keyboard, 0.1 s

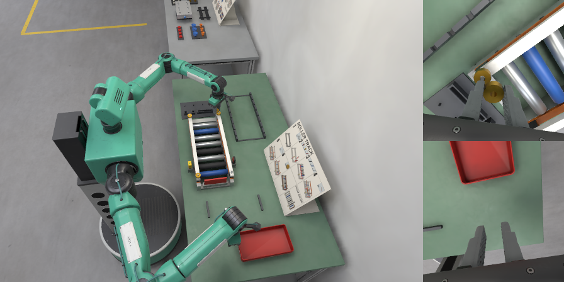R 113 1159 375, 0 100 0, 15 0 -99, 22. L 69 1213 1159, 0 100 0, -63 0 -78, 26. Base. Camera 1350, 2 80 61, 100 -3 0

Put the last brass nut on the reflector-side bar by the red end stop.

L> d5 s24 q7 x26
